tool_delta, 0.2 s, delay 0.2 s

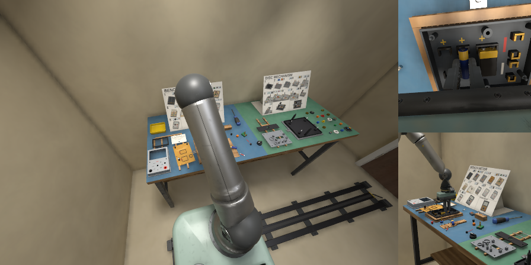R 46 697 519, 0 100 0, 23 0 -97, 13. Base. Head -14 48. Camera 727, 0 75 66, 100 0 0

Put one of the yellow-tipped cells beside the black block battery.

R500500510500500500488 B500500500
